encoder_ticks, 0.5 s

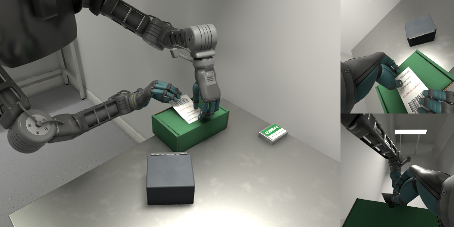R joints 46 10 -96 88 -73 -89 121, 525 95 109, 97 22 -14, 18 -21 96, 17, tips 15 28 125, 21 59 126, 4 59 125, -12 60 121. L joints 59 16 -46 77 50 -91 7, 615 70 104, -25 14 -96, -78 55 28, 24, tips 15 -32 124, 22 -74 128, 3 -69 129, -12 -61 122. Torso joints 334. Camera 882 -613 630, -38 70 -60, 88 48 0
2571,2165,956,3052,1219,1033,3419,17,15,28,125,21,59,126,4,59,125,-12,60,121,2716,2229,1523,2924,2612,1015,2124,24,15,-32,124,22,-74,128,3,-69,129,-12,-61,122,334

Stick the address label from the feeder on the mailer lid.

2575,2161,944,3038,1224,1025,3433,7,15,33,123,21,54,125,4,54,125,-12,49,122,2708,2245,1529,2953,2618,1003,2130,14,15,-32,124,21,-61,126,4,-61,126,-12,-61,122,334
